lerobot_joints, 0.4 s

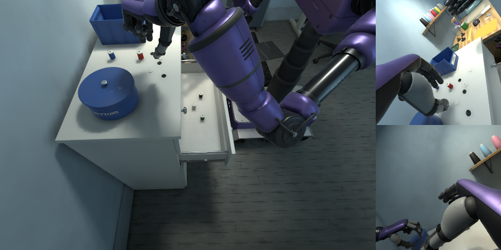R joints 29 15 -23 144 13 -59 85, 655 -34 650, 40 91 -12, 87 -34 37, 168, tips 26 -18 216, 37 182 218, 7 183 219, -22 184 213, -49 181 180. L joints 58 35 -15 102 71 -85 -24, 845 322 525, 33 -16 -93, -49 81 -32, 57, tips 27 -40 217, 41 -123 219, 11 -123 219, -17 -71 116, -38 -68 104. Torso joints 373. Camera 704 930 927, 2 -52 -86, -100 2 -3
{"right_j1.pos": 28.5, "right_j2.pos": 14.9, "right_j3.pos": -22.6, "right_j4.pos": 144.4, "right_j5.pos": 13.2, "right_j6.pos": -58.9, "right_j7.pos": 85.4, "right_grip.pos": 100, "right_thumb_x.pos": 26.2, "right_thumb_y.pos": -18.5, "right_thumb_z.pos": 216.2, "right_index_x.pos": 36.9, "right_index_y.pos": 182.3, "right_index_z.pos": 218.3, "right_middle_x.pos": 6.9, "right_middle_y.pos": 183.1, "right_middle_z.pos": 219.3, "right_ring_x.pos": -21.9, "right_ring_y.pos": 183.8, "right_ring_z.pos": 212.8, "right_little_x.pos": -49.1, "right_little_y.pos": 180.7, "right_little_z.pos": 180.0, "left_j1.pos": 58.4, "left_j2.pos": 35.0, "left_j3.pos": -15.2, "left_j4.pos": 102.5, "left_j5.pos": 71.4, "left_j6.pos": -85.0, "left_j7.pos": -23.9, "left_grip.pos": 34, "left_thumb_x.pos": 26.6, "left_thumb_y.pos": -40.3, "left_thumb_z.pos": 217.3, "left_index_x.pos": 41.4, "left_index_y.pos": -123.0, "left_index_z.pos": 219.2, "left_middle_x.pos": 11.4, "left_middle_y.pos": -123.3, "left_middle_z.pos": 219.1, "left_ring_x.pos": -17.0, "left_ring_y.pos": -70.8, "left_ring_z.pos": 115.7, "left_little_x.pos": -37.7, "left_little_y.pos": -68.1, "left_little_z.pos": 103.9, "t1.pos": 373.4}

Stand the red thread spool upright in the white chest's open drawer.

{"right_j1.pos": 28.6, "right_j2.pos": 15.1, "right_j3.pos": -22.5, "right_j4.pos": 144.3, "right_j5.pos": 13.6, "right_j6.pos": -58.8, "right_j7.pos": 85.3, "right_grip.pos": 100, "right_thumb_x.pos": 26.1, "right_thumb_y.pos": -18.5, "right_thumb_z.pos": 216.2, "right_index_x.pos": 36.9, "right_index_y.pos": 182.3, "right_index_z.pos": 218.3, "right_middle_x.pos": 6.9, "right_middle_y.pos": 183.1, "right_middle_z.pos": 219.3, "right_ring_x.pos": -22.0, "right_ring_y.pos": 183.8, "right_ring_z.pos": 212.8, "right_little_x.pos": -49.1, "right_little_y.pos": 180.7, "right_little_z.pos": 180.0, "left_j1.pos": 66.0, "left_j2.pos": 29.8, "left_j3.pos": -25.9, "left_j4.pos": 96.6, "left_j5.pos": 66.4, "left_j6.pos": -86.7, "left_j7.pos": -34.5, "left_grip.pos": 33, "left_thumb_x.pos": 26.5, "left_thumb_y.pos": -40.6, "left_thumb_z.pos": 217.2, "left_index_x.pos": 41.4, "left_index_y.pos": -122.6, "left_index_z.pos": 219.3, "left_middle_x.pos": 11.4, "left_middle_y.pos": -123.5, "left_middle_z.pos": 219.1, "left_ring_x.pos": -17.1, "left_ring_y.pos": -70.9, "left_ring_z.pos": 115.9, "left_little_x.pos": -37.3, "left_little_y.pos": -68.0, "left_little_z.pos": 103.8, "t1.pos": 373.4}
